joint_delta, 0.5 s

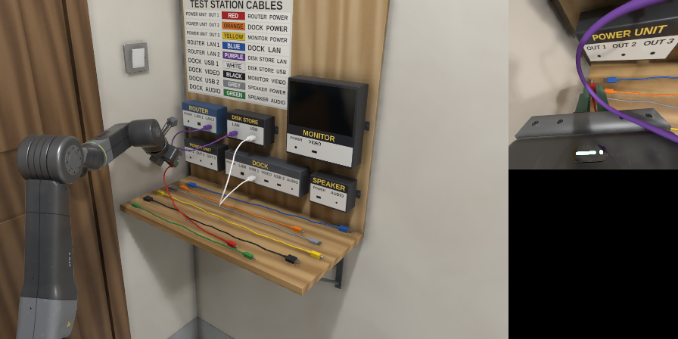R joints -31 28 63 -6 42 26, 684 286 907, 66 32 -68, 23 -95 -22, 11. Torso joints 125. Base. Camera -201 -777 1426, 72 58 -37, 63 -78 0

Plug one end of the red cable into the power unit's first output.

R504543446440514675489 B500500500
